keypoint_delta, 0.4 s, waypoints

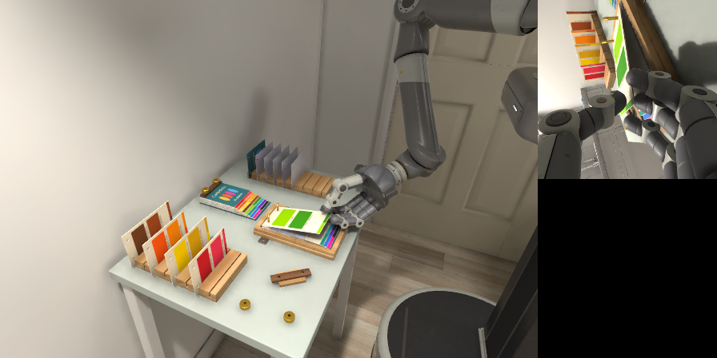R 154 534 704, -87 38 -31, 40 92 0, 8, tips 0 -13 175, 30 7 175, 0 18 178, -30 7 175. Base. Camera 599, 0 53 85, 100 1 0

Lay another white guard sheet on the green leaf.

R523499489499495500503504500t500498501i500506503m500500500r500506503 B500500500
